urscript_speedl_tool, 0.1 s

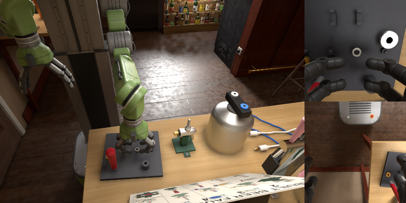R -353 390 515, 0 100 0, 98 0 20, 126, tips 18 -74 147, 18 74 147, -18 74 147, -18 -74 147. L -58 590 394, 0 100 -3, 100 0 3, 27, tips 18 22 130, 18 -21 131, -18 -21 131, -18 21 130. Base. Camera 644, 0 67 74, 100 0 0

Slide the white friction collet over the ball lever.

speedl(in_tool([0.000, 0.000, 0.000, 0.00, 0.00, 0.00]), a=5) # right
rq_move(0) # right
set_thumb([0.000, 0.000, 0.000]) # right
set_index([0.000, 0.000, 0.000]) # right
set_middle([0.000, 0.000, 0.000]) # right
set_ring([0.000, 0.000, 0.000]) # right
speedl(in_tool([0.003, 0.008, 0.080, 0.01, -0.05, 0.00]), a=5) # left
rq_move(200) # left
set_thumb([0.000, 0.000, 0.000]) # left
set_index([0.000, 0.000, 0.000]) # left
set_middle([0.000, 0.000, 0.000]) # left
set_ring([0.000, 0.000, 0.000]) # left
set_base([0.000, 0.000, 0.00])
